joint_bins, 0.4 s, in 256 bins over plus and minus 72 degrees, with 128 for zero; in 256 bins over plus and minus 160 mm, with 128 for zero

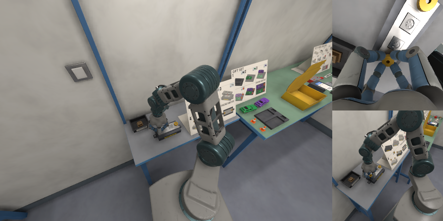R joints 36 -69 22 120 0 39 -143, 477 86 69, 0 0 -100, -100 6 0, 21, tips 0 -20 156, 21 0 157, 0 21 157, -20 0 156. Torso joints 590. Base. Camera 17 145 761, 66 -15 -74, -23 -97 0

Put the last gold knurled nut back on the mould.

122 135 125 132 128 126 205 10 128 128 128 128 128 128 128 128 128 128 128 128 128 128 128 128
